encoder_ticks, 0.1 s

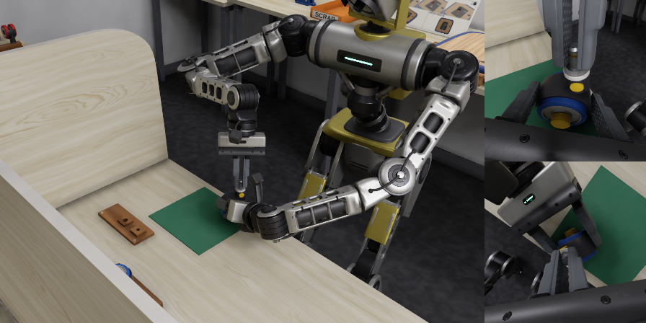R joints 59 45 -65 120 -117 88 28, 417 -132 106, 24 16 -96, 63 -78 2, 9. L joints 52 -2 -60 43 112 -76 63, 430 -142 40, -42 -82 -38, -76 55 -35, 68. Torso joints 355. Camera 1272 494 835, -68 -50 -53, -60 80 2
2724,2564,1303,3414,720,3047,2369,9,2641,2023,1362,2532,3325,1186,2764,68,355

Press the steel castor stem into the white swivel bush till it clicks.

2711,2565,1295,3406,706,3033,2364,0,2642,2019,1362,2524,3325,1184,2763,56,355
